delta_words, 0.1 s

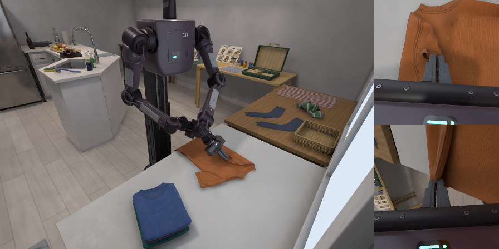R 102 656 1000, 54 65 54, -45 76 -46, 3. L 225 657 762, 68 72 -13, -62 47 -63, 3. Base. Camera 691, 1 51 86, 100 -2 0

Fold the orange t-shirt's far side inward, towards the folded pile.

R right 1 away 1 open 2 L right 1 down 1 open 1 B500500500
